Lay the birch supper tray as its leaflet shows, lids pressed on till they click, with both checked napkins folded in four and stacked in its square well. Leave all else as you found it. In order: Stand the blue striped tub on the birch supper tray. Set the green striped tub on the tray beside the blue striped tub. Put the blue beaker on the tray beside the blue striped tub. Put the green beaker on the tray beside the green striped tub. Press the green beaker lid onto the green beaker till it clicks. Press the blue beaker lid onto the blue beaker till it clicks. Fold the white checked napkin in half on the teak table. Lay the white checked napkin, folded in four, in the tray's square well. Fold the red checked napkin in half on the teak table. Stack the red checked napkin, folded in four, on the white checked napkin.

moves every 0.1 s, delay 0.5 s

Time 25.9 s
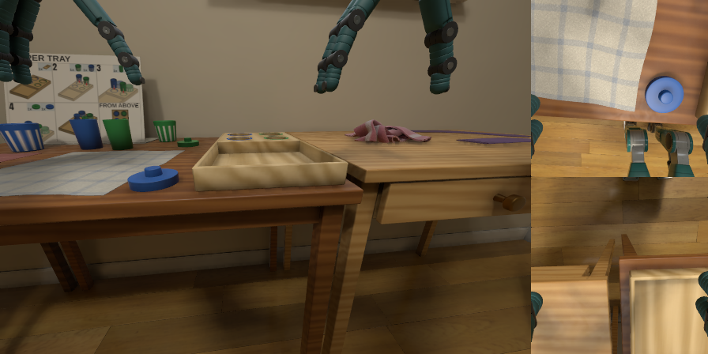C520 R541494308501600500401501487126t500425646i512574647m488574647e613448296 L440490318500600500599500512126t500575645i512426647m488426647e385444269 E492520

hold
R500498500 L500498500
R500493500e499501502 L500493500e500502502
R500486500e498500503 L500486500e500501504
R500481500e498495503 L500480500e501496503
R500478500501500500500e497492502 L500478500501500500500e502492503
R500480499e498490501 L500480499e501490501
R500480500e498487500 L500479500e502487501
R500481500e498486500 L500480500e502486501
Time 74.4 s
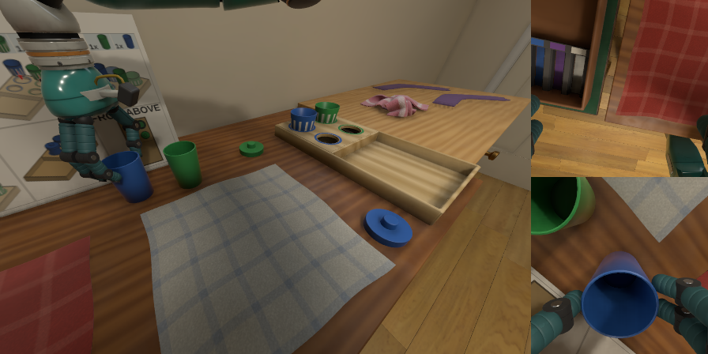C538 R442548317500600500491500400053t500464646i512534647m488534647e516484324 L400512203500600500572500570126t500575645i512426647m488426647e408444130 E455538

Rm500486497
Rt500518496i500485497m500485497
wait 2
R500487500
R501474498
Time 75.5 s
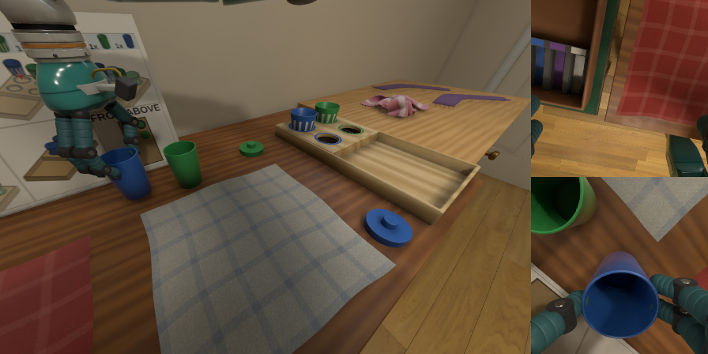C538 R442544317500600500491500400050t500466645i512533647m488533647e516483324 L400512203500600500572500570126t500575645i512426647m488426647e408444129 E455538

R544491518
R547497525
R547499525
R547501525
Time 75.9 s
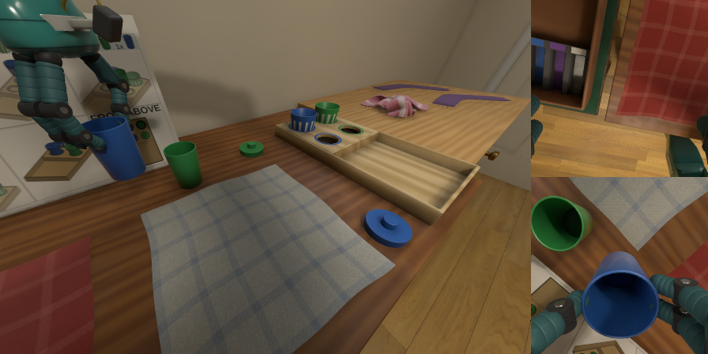C538 R449528311499600501491501400050t500466645i512533647m488533647e520475328 L400513203500600500572500570126t500575645i512426647m488426647e408444130 E455538

R547502525
R547503526
R546504526e549487499
R546506525
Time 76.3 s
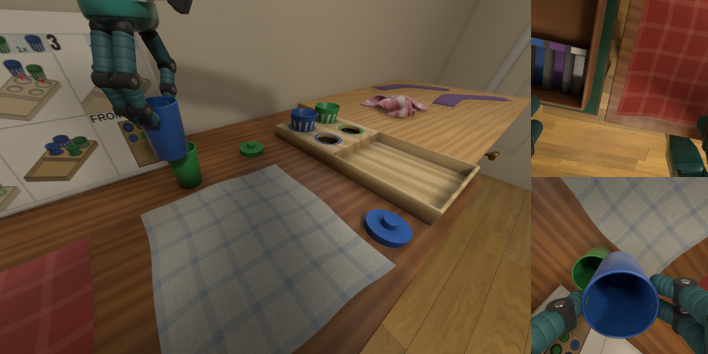C538 R469524318499600500491500400050t500466645i512533647m488533647e538472335 L400513203500600500572500570126t500575645i512426647m488426647e408444129 E455538

R546506525
R546505525
R547507525
R546507525
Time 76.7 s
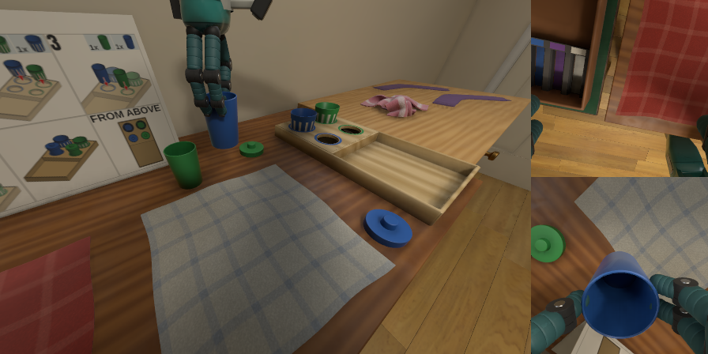C538 R489524329500600500491500400050t500466645i512533647m488533647e561470337 L400513203500600500572500570126t500575645i512426647m488426647e408444129 E455538

R546506525
R546506526
R546506526501500499500
R545506524
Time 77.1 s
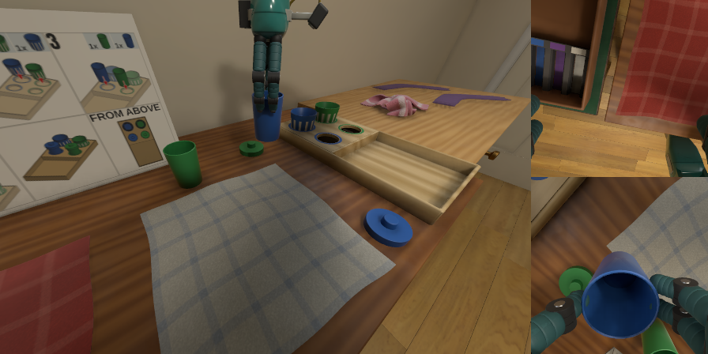C538 R510527340500600500491500400050t500466645i512533647m488533647e582463334 L400512203500600500572500570126t500575645i512426647m488426647e408444129 E455538

R543506523
R535505519
R525503513
R513502507
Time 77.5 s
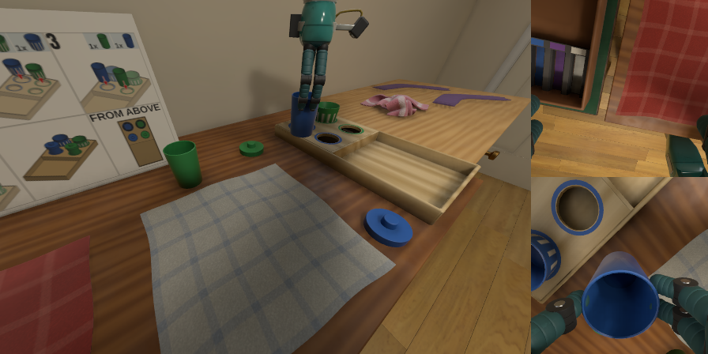C538 R530529350500600500491500400050t500466645i512533647m488533647e597455326 L400512203500600500572500570126t500575645i512426647m488426647e408444129 E455538

hold
hold
hold
hold
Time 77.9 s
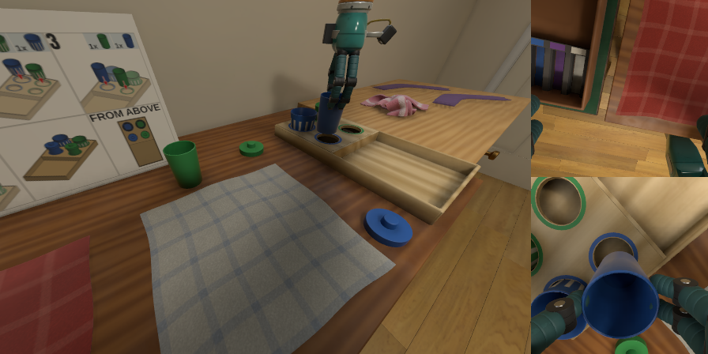C538 R546532359500600500491500400050t500466645i512533647m488533647e604447320 L400512203500600500572500570126t500575645i512426647m488426647e408444130 E455538

hold
R499500500
hold
hold
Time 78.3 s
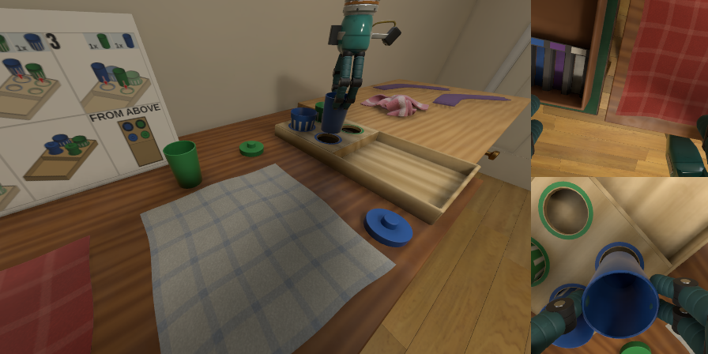C538 R549532360501600500491500400050t500466645i512533647m488533647e605446319 L400512203500600500572500570126t500575645i512426647m488426647e408444130 E455538

hold
R499510500
R499520500
R500524500
R500522500
R500521500
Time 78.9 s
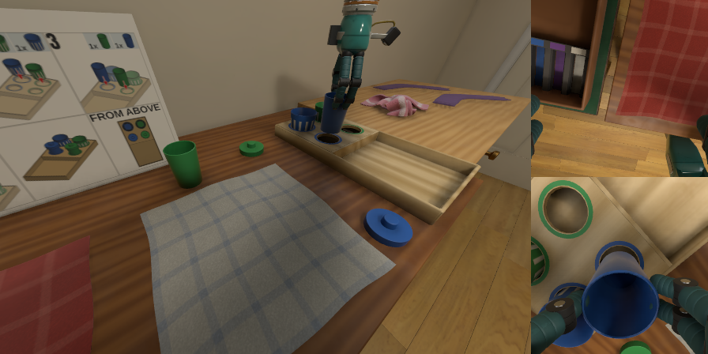C538 R549532360501600500491500400050t500466645i512533647m488533647e605446319 L400512203500600500572500570126t500575645i512426647m488426647e408444130 E455538

R500519500500500501500t500514497i500489498m500488498
R500511500t500505499i500496499m500496499
Rt500499500i500501500m500501500
Rt500498500i500502500m500502500
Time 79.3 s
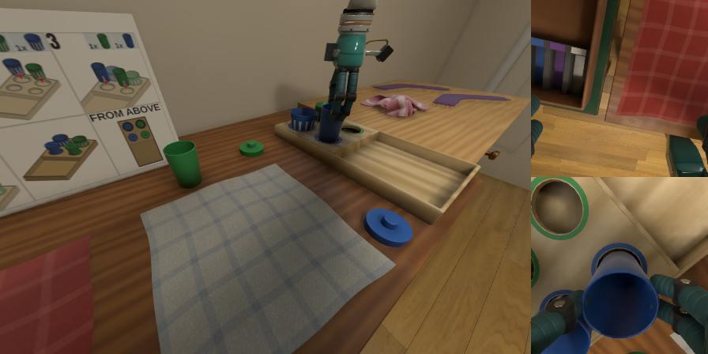C538 R549540360501600500491500400050t500466645i512533647m488533647e604450321 L400512203500600500572500570126t500575645i512426647m488426647e408444129 E455538

Rt500497500i500504500m500504500
Rt500497500i500505500m500505500
Rt500490500i500511500m500510500
Rt500492500i500509500m500508500
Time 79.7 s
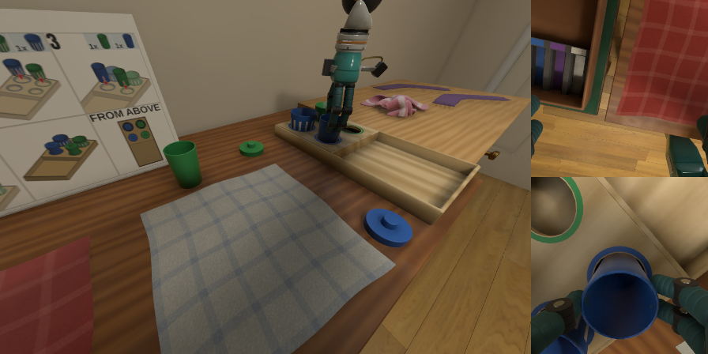C538 R549546361500600500491500400051t500465645i512533646m488534646e603454322 L400512203500600500572500570126t500575645i512426647m488426647e408444130 E455538

hold
hold
hold
hold
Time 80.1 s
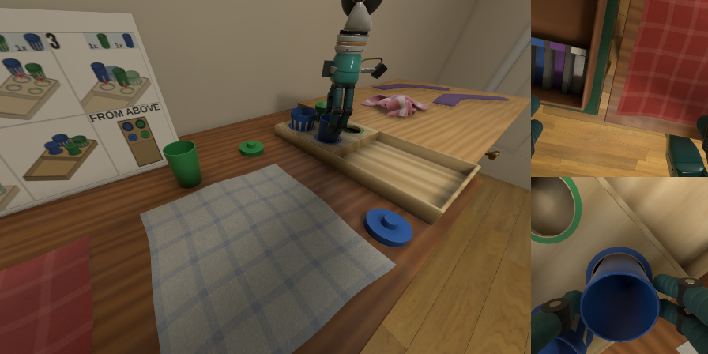C538 R549547360500600500491500400059t500461645i512537646m488538646e603454322 L400512203500600500572500570126t500575645i512426647m488426647e408444130 E455538

R500487500
R497476499t500496500i500504500m500504500
R483474492t500494500i500506500m500506500
R468480484
R457488480e485512513
R453494478e479517516
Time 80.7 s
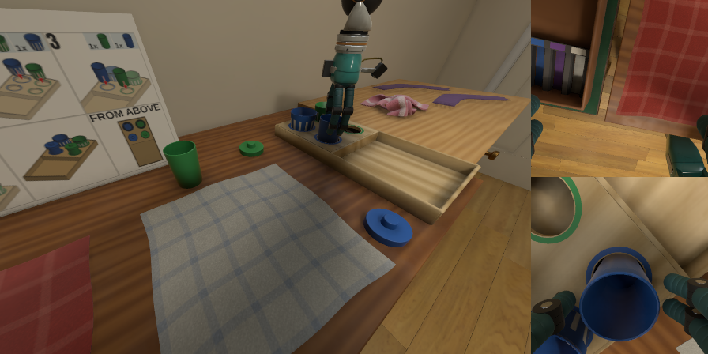C538 R549546360500600500491500400073t500454645i512545646m488545646e603454322 L400512203500600500572500570126t500575645i512426647m488426647e408444130 E455538

R451496477m500501500e473522518
R452498476e469523518
R452496477
R452497477
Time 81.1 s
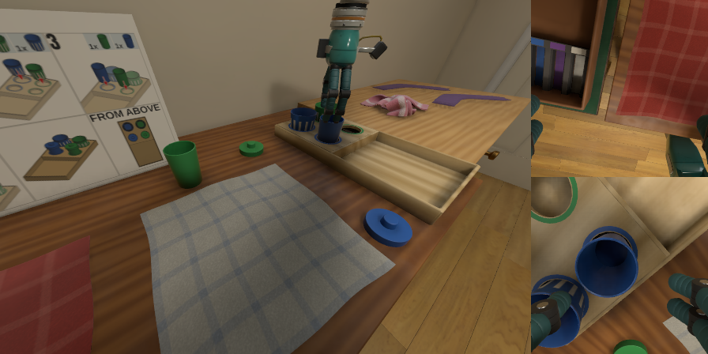C538 R541537357500600500491500400083t500449645i512549647m488549646e602452323 L400512203500600500572500570126t500575645i512426647m488426647e408444130 E455538

R452496478
R452496477
R453497477
R453497477
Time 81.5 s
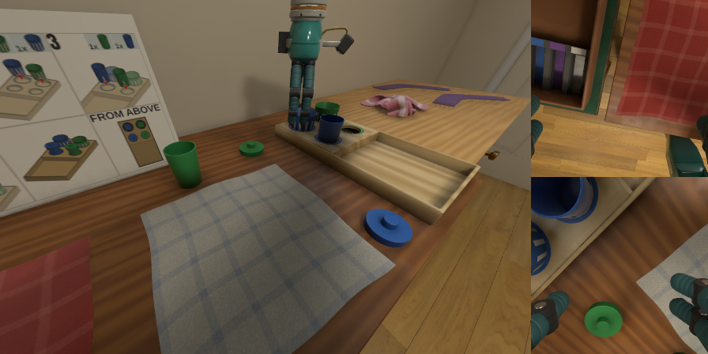C538 R521535347500600500491500400085t500449645i512550646m488550646e591460330 L400512203500600500572500570126t500575645i512426647m488426647e408444130 E455538

R452497477
R452496478
R452496482499500500500e451503495
R455497489
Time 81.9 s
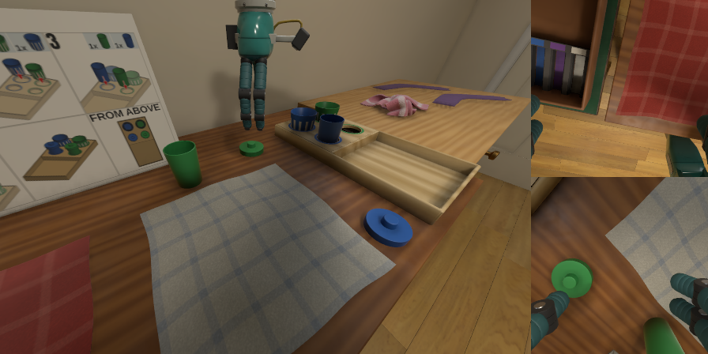C538 R499533338500600501491501400085t500448645i512550646m488551646e573469336 L400512203500600500572500570126t500575645i512426647m488426647e408444130 E455538

R465498501
R478501510
R489500510
hold
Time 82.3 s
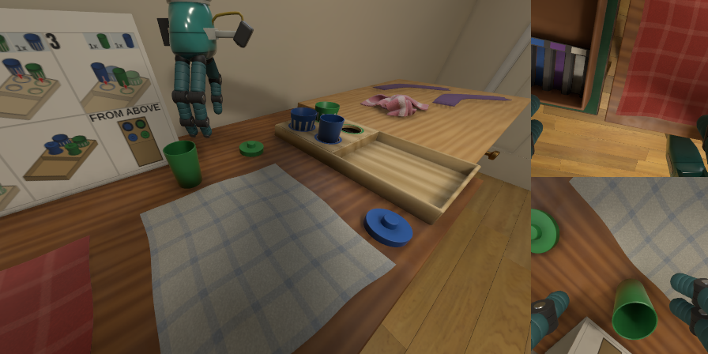C538 R478531328500600500491500400085t500448645i512550646m488551646e552475337 L400512203500600500572500570126t500575645i512426647m488426647e408444130 E455538

hold
hold
hold
R504511498t500501500i500499500m500499500
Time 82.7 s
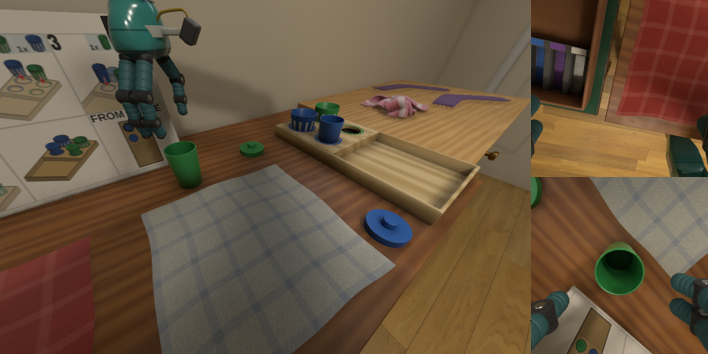C538 R463531328501600499491500400085t500448645i512550646m488551646e537475334 L400513203500600500572500570126t500575645i512426647m488426647e408444130 E455538

R507522496t500505500i500496500m500496500
R506528496t500504500
R504528497t500504500i500495500m500495500
R502526498i500496500m500496500
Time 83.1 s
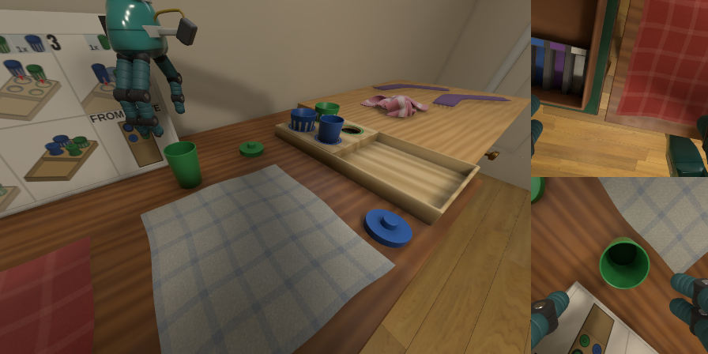C538 R462531329500600500491500400085t500448645i512550646m488551646e536476334 L400513203500600500572500570126t500575645i512426647m488426647e408444130 E455538

R500522499t500502500
R500513500t500498500i500499500m500499500
R500504500t500506500i500494500m500494500
Rt500502500i500499500m500499500
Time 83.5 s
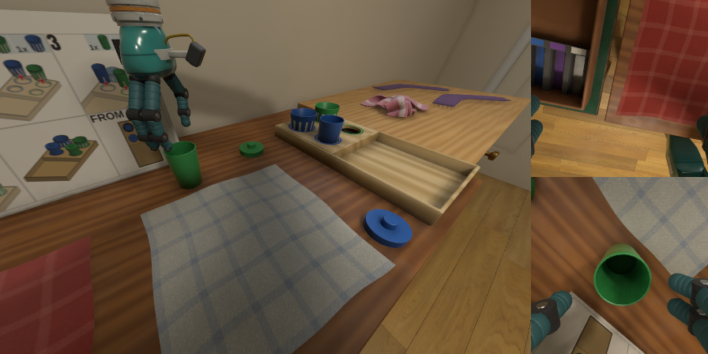C538 R464537327500600500491500400081t500451645i512549646m488549646e538479334 L400513203500600500572500570126t500575645i512426647m488426647e408444130 E455538

Rt500504500i500496500m500496500
Rt500503500i500497500m500497500
Rt500505500i500495500m500495500
Rt500505500i500495500m500495500
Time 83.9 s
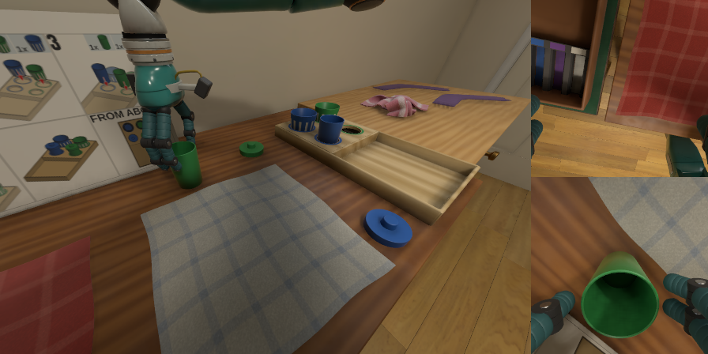C538 R464548327500600500491500400074t500453645i512544646m488545646e538484333 L400513203500600500572500570126t500575645i512426647m488426647e408444130 E455538

Rt500505500i500495500m500495500
Rt500505500i500495500m500495500
Rt500505500i500495500m500495500
Rt500500501i500495500m500495500
Rt500504500i500497500m500497500
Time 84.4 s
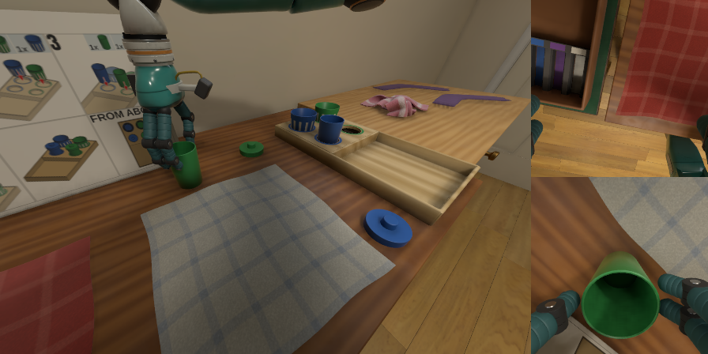C538 R464548327500600500491500400064t500459645i512539646m488539646e538484333 L400513203500600500572500570126t500575645i512426647m488426647e408444129 E455538

Rt500512498i500493499m500493499
Rt500520495i500489497m500489497
Ri500487497m500488497
Rt500519495i500485497m500486497
Rm500485497
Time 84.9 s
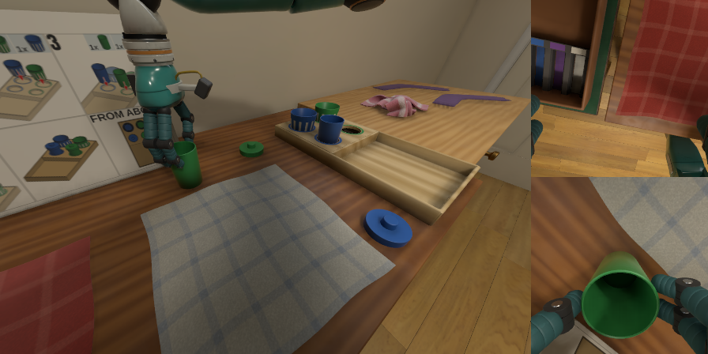C538 R464548327500600500491500400054t500463646i512534647m488534647e538484333 L400513203500600500572500570126t500575645i512426647m488426647e408444130 E455538

hold
hold
R500488500
R502476499
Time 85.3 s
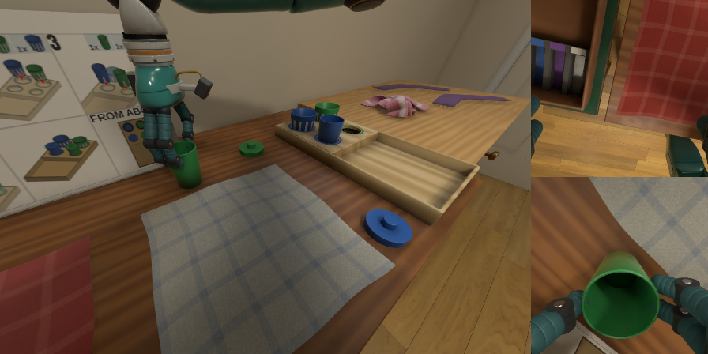C538 R464548327500600500491500400051t500465645i512534646m488533646e538484333 L400513203500600500572500570126t500575645i512426647m488426647e408444130 E455538

R510470495
R521473493
R533479505
R541486518e542484508
R545490523
R545491523
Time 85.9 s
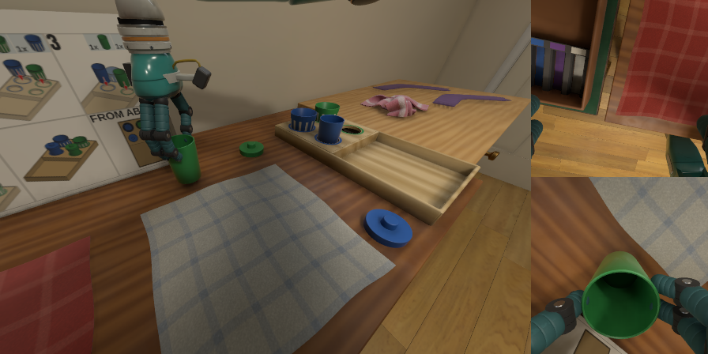C538 R465543327500600500491500400051t500466645i512533646m488533646e539482334 L400513203500600500572500570126t500575645i512426647m488426647e408444129 E455538

R545490524
R545490524
R545490524
R545491524
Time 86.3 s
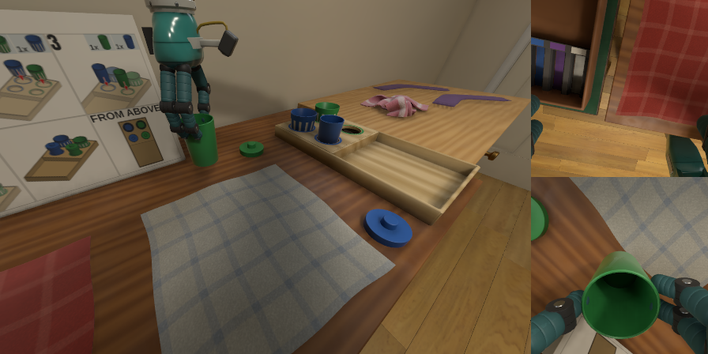C538 R478533329500600500491500400051t500466645i512533646m488533646e552475337 L400513203500600500572500570126t500575645i512426647m488426647e408444130 E455538

R545491524
R545490524
R545491524501500499500
R545492524
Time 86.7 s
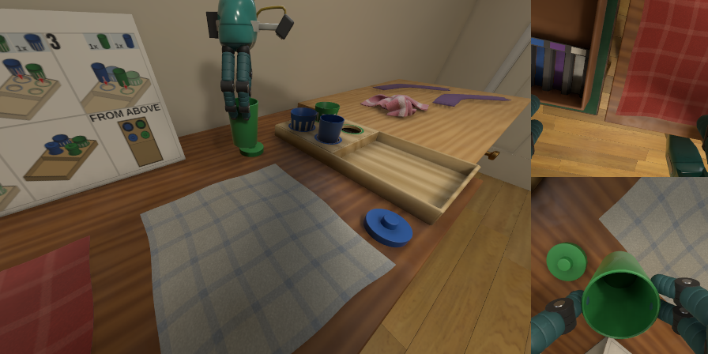C538 R498529339500600500491500400051t500466645i512533646m488533646e572468336 L400512203500600500572500570126t500575645i512426647m488426647e408444129 E455538

R545494524
R545496524
R546498524
R546500524
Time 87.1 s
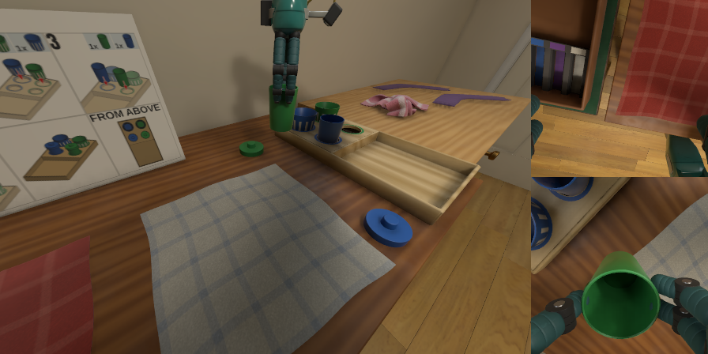C538 R518525349500600499491499400051t500466645i512533646m488533646e590459331 L400512203500600500572500570126t500575645i512426647m488426647e408444129 E455538

R546502524
R545506524
R541514522
R535522518
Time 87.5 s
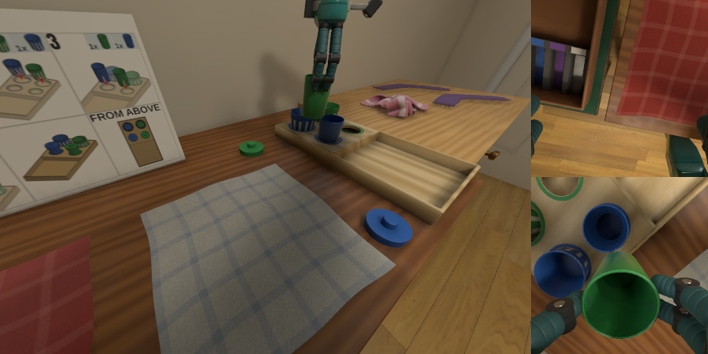C538 R538522359500600500491500400051t500466645i512533646m488533646e601449323 L400512203500600500572500570126t500575645i512426647m488426647e408444129 E455538

R526523513
R516520508
R507511504
hold
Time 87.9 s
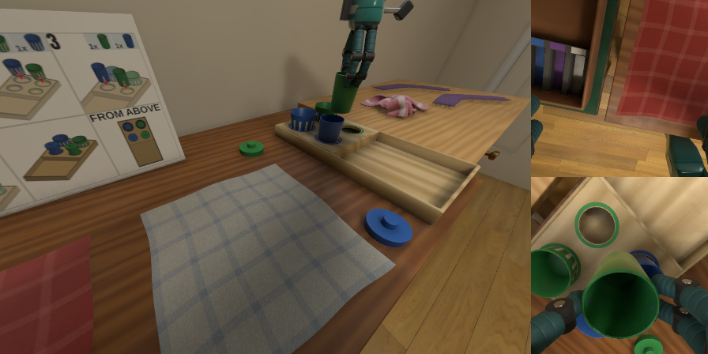C538 R558523370500600500491500400051t500466645i512533646m488533646e606443317 L400512203500600500572500570126t500575645i512426647m488426647e408444130 E455538

R500500500
hold
R500502500
R500509499
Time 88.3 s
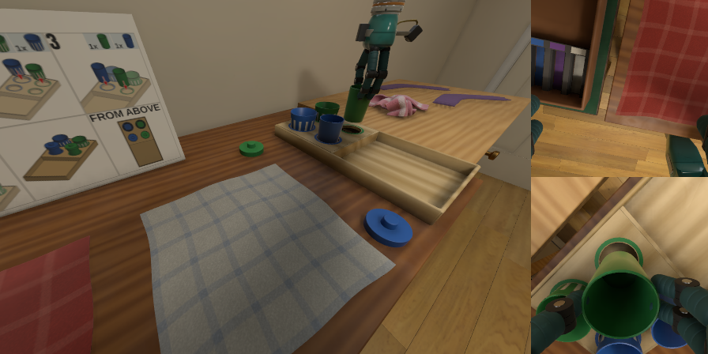C538 R570532375500600500491500400051t500466645i512533646m488533646e606445317 L400512203500600500572500570126t500575645i512426647m488426647e408444129 E455538

R500517498
R500522498
R499522499
R500520500
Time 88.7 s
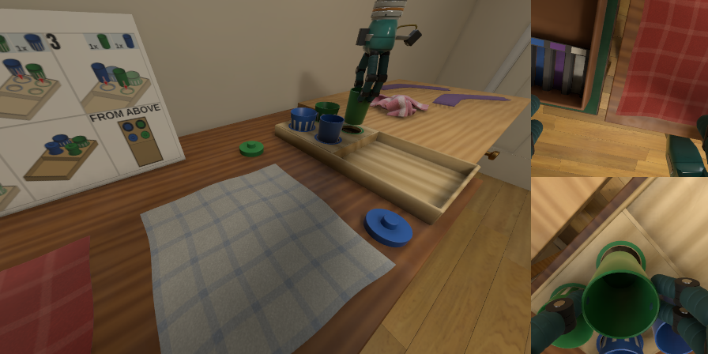C538 R570533376500600500491500400051t500466645i512533646m488533646e606445318 L400512203500600500572500570126t500575645i512426647m488426647e408444130 E455538

R500518500t500514497i500489498m500489498
R500511500t500505500i500496500m500496500
Rt500499500i500501500m500501500
Rt500498500i500502500m500502500
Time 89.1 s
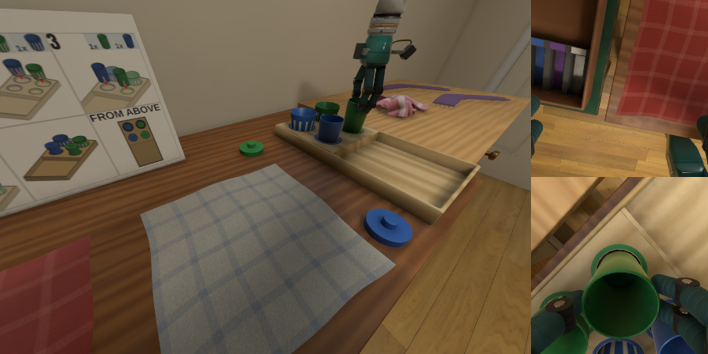C538 R570541375501600500491500400051t500466645i512533646m488533646e606448319 L400512203500600500572500570126t500575645i512426647m488426647e408444130 E455538

Rt500497500i500503500m500503500
Rt500496500i500504500m500504500
Rt500491500i500509500m500509500
hold
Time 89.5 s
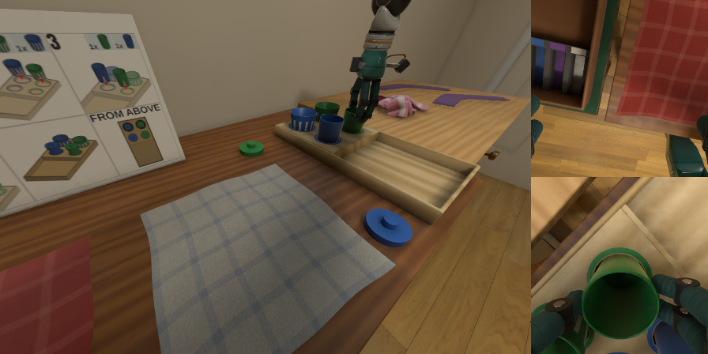C538 R570546375500600500491500400052t500465646i512534646m488534646e605452321 L400512203500600500572500570126t500575645i512426647m488426647e408444130 E455538

Ri500506500m500506500
Rm500503500
hold
hold
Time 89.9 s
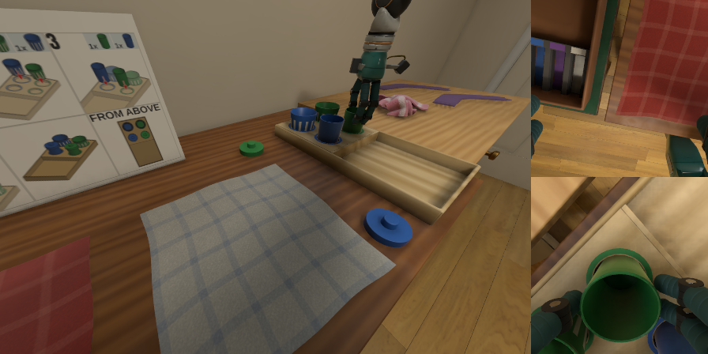C538 R570547375501600500491500400059t500461645i512537646m488537646e605452320 L400512203500600500572500570126t500575645i512426647m488426647e408444129 E455538

R500487500
R497474499t500501500i500499500m500499500
R482474496t500505500i500497500m500496500
R466482493t500501500i500499500m500499500
R454491490t500504500i500497500m500497500
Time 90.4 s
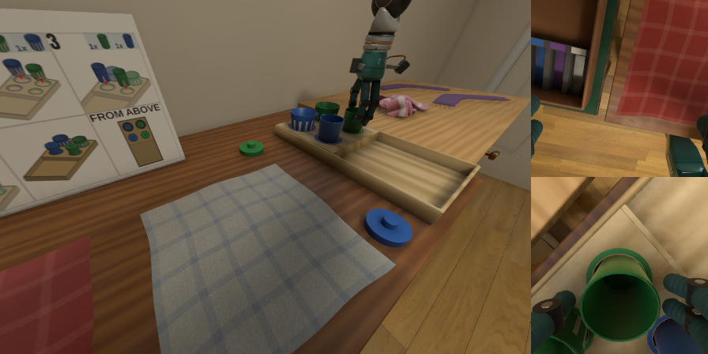C538 R570547375500600500491500400073t500454645i512544647m488544646e605452320 L400512203500600500572500570126t500575645i512426647m488426647e408444130 E455538

R448497488t500499500i500500501m500501500e486514513
R446500488i500501500e481515516
R446500488500500501500i500501500m500501500
R447501488
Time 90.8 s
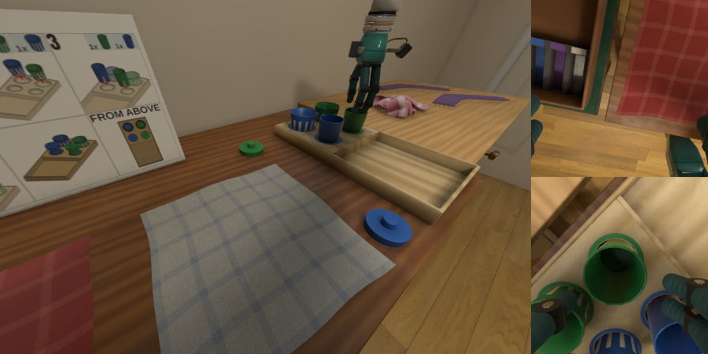C538 R565538374500600500491500400069t500456645i512543647m488543646e605448319 L400512203500600500572500570126t500575645i512426647m488426647e408444130 E455538

R446501488
R446503488
R447505488
R448508488
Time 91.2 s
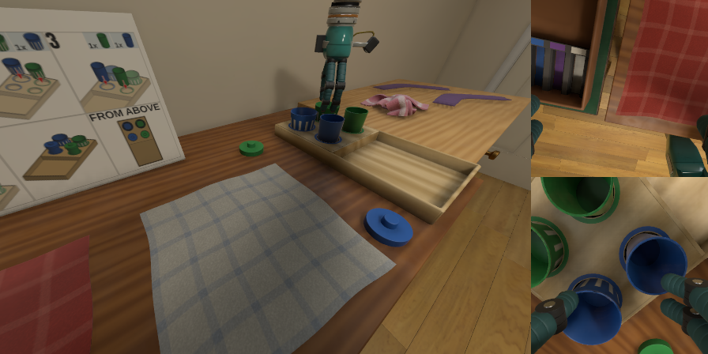C538 R542536369501600500491500400069t500456645i512543647m488543646e599454325 L400512203500600500572500570126t500575645i512426647m488426647e408443130 E455538

R451510488
R461510491
R472508494
R486504497
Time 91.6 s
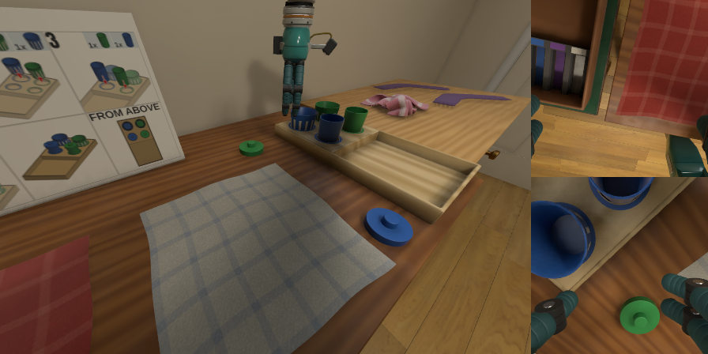C538 R519537364500600500491500400070t500456645i512543647m488543646e587463332 L400512203500600500572500570126t500575645i512426647m488426647e408443130 E455538

hold
hold
hold
hold
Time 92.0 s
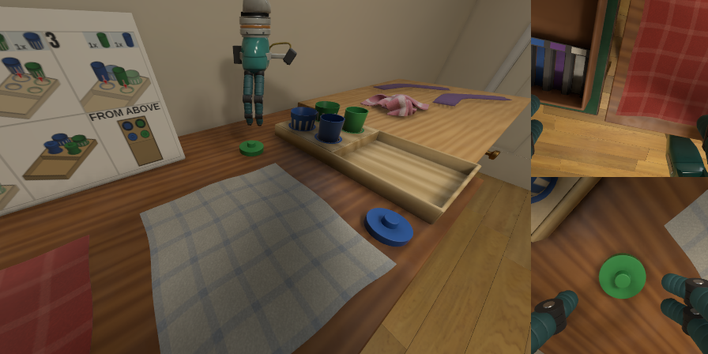C538 R500541360500600500491500400070t500456645i512543647m488543646e571472336 L400512203500600500572500570126t500575645i512426647m488426647e408443130 E455538

hold
R501501500
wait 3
R499512501t500508500i500492500m500492500e497502499
R499525501t500512500i500488500m500488500
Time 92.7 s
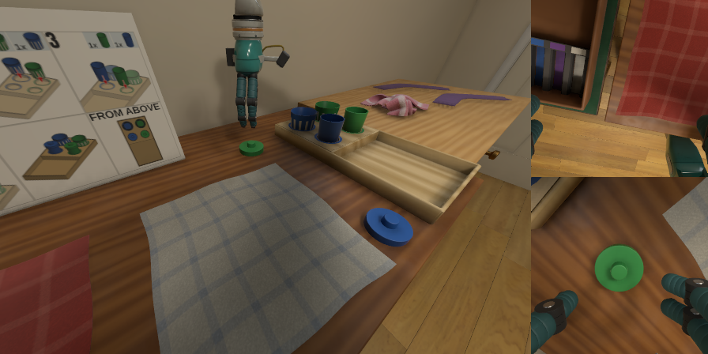C538 R497541360500600500491500400070t500456645i512543647m488543646e568473337 L400512203500600500572500570126t500575645i512426647m488426647e408443130 E455538

R499530501t500512500i500488500m500488500
R499531501t500511500i500489500m500489500
R499526501t500504499i500497499m500497499
R500521500t500503500i500497500m500497500
R501513500t500503500i500497500m500498500
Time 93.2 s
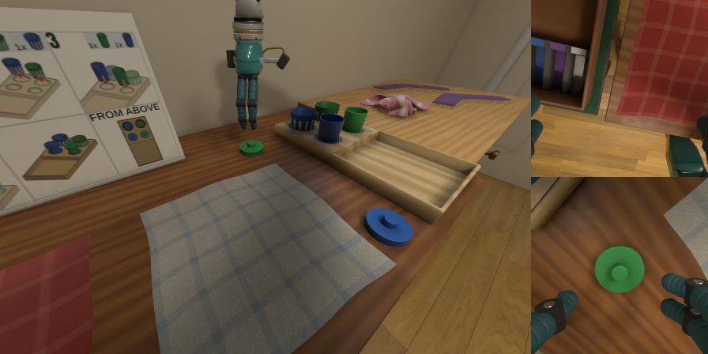C538 R498544360500600500491500400067t500457645i512542647m488542647e567474337 L400512203500600500572500570126t500575645i512426647m488426647e408444130 E455538

Rt500508498i500493499m500494499
R500501500t500501500i500499500m500499500
Rt500505499i500496499m500496499
Rt500507499i500494499m500494499
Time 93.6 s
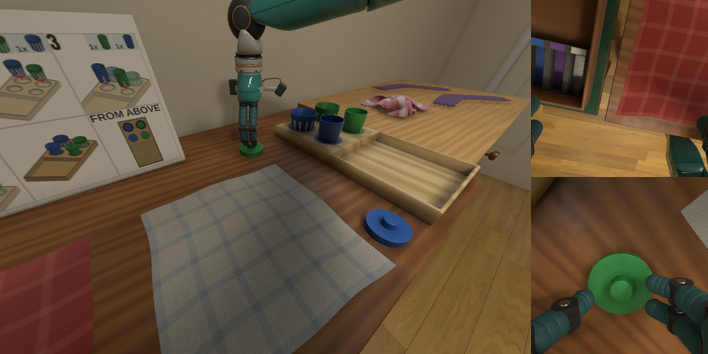C538 R497557360500600500491500400041t500471645i512529647m488529646e565480336 L400513203500600500572500570126t500575645i512426647m488426647e408444130 E455538

Rt500511497i500491498m500491498
Rt500510497i500491498m500492498
Rt500508498i500492499m500493499
Rt500506499m500494499
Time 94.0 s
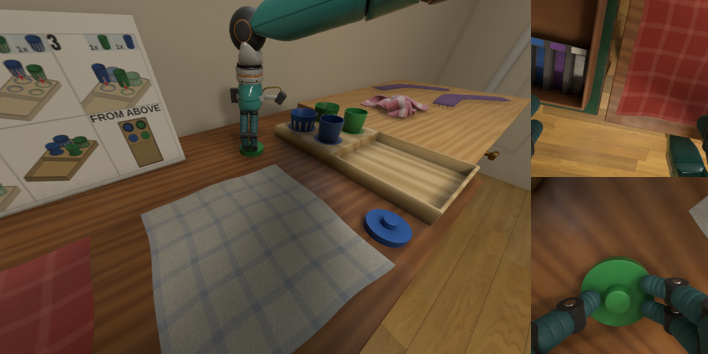C538 R497560360500600500491500400032t500476644i512525646m488525646e565482336 L400513203500600500572500570126t500575645i512426647m488426647e408444130 E455538

Ri500496500m500493499
Rt500506498i500496499m500492498
Rt500507498i500496499m500491498
hold
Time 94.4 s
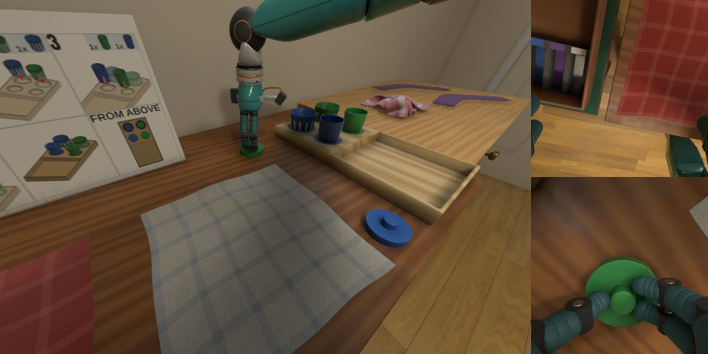C538 R497560360500600500491500400017t500484642i512518644m488519644e565482336 L400513203500600500572500570126t500575645i512426647m488426647e408444130 E455538

Rt500504499i500500501m500494499
R500499500
R500489500t500505499i500499500m500493499
R501477500i500498499m500493498
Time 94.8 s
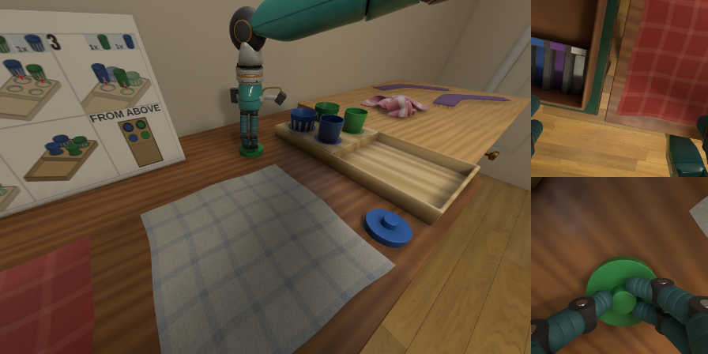C538 R497560360500600500491500400012t500486643i512513644m488518645e565482336 L400513203500600500572500570126t500575645i512426647m488426647e408444130 E455538

R509468503i500497499m500492498
R521465505t500506498
R532467507
R539472509m500491498
R542478511
R543480511
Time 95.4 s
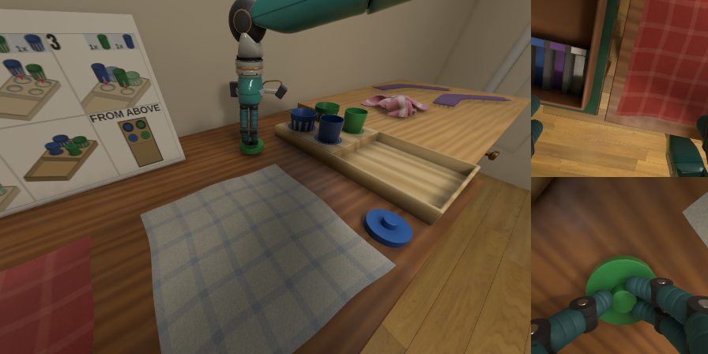C538 R498555360500600500491500400012t500486644i512513645m488518646e566480336 L400513203500600500572500570126t500575645i512426647m488426647e408444129 E455538

R546485511e531474488
R548490512
R548492512
R548493511
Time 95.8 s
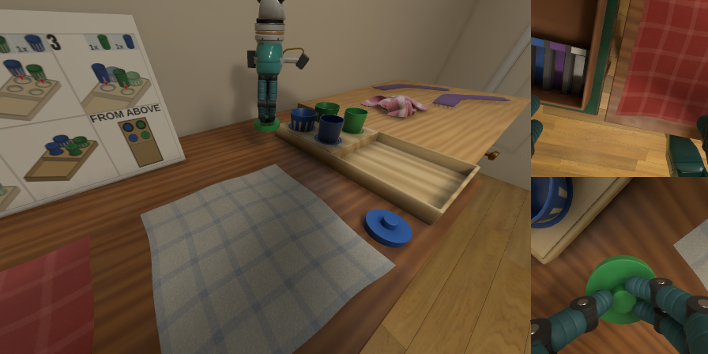C538 R510541363500600501491501400012t500486644i512513645m488517646e578470335 L400513203500600500572500570126t500575645i512426647m488426647e408444129 E455538

R548492512
R548493512500500499500
R546493511
R543493510
